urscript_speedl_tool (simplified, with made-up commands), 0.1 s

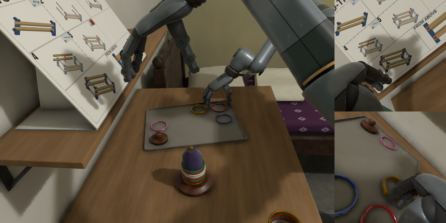R 163 588 978, 0 100 -1, -100 0 -3, 73, tips 17 2 124, 28 91 124, 6 92 125, -17 91 121. L -29 186 460, 0 100 0, 99 0 -16, 96, tips 17 13 122, 29 -106 123, 6 -107 125, -18 -107 121. Camera 617, -6 53 85, 99 11 0

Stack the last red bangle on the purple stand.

right: speedl(in_tool([0.000, 0.007, 0.040, 0.00, 0.00, 0.00]), a=5)
right: rq_move(60)
right: set_thumb([0.000, 0.000, 0.000])
right: set_index([0.000, 0.000, 0.000])
right: set_middle([0.000, 0.000, 0.000])
right: set_ring([0.000, 0.000, 0.000])
left: speedl(in_tool([0.000, 0.000, 0.000, 0.00, 0.00, 0.00]), a=5)
left: rq_move(0)
left: set_thumb([0.000, 0.000, 0.000])
left: set_index([0.000, 0.000, 0.000])
left: set_middle([0.000, 0.000, 0.000])
left: set_ring([0.000, 0.000, 0.000])
